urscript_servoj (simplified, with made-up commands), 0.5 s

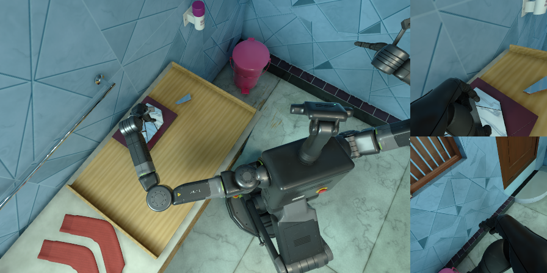R joints 32 135 27 121 -77 97 -16, 384 -376 367, 80 -5 -59, -28 -92 -29, 96, tips 15 -12 123, 21 106 124, 4 106 125, -13 107 122, -28 104 102. L joints 101 88 -78 84 104 -61 13, 523 523 80, 6 -38 -92, -98 -20 1, 32, tips 15 -14 124, 15 -79 125, 6 -43 74, -10 -41 65, -21 -39 59. Torso joints 139. Base. Camera -20 391 1103, 33 -8 -94, -30 -95 -3
right: servoj([0.5646, 2.3540, 0.4706, 2.1052, -1.3495, 1.7013, -0.2763])
right: rq_move(0)
right: set_thumb([0.015, -0.012, 0.123])
right: set_index([0.021, 0.106, 0.124])
right: set_middle([0.004, 0.106, 0.125])
right: set_ring([-0.013, 0.107, 0.122])
right: set_little([-0.028, 0.104, 0.102])
left: servoj([1.7627, 1.5309, -1.3536, 1.4695, 1.8076, -1.0573, 0.2279])
left: rq_move(171)
left: set_thumb([0.015, -0.014, 0.124])
left: set_index([0.015, -0.079, 0.125])
left: set_middle([0.006, -0.043, 0.074])
left: set_ring([-0.010, -0.041, 0.065])
left: set_little([-0.021, -0.039, 0.059])
set_torso([0.139])
set_base([0.000, 0.000, 0.0000])

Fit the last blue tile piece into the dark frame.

left: servoj([1.8940, 1.3438, -1.4601, 1.7573, 1.2524, -1.2454, 0.6624])
set_base([0.000, 0.000, 0.0002])
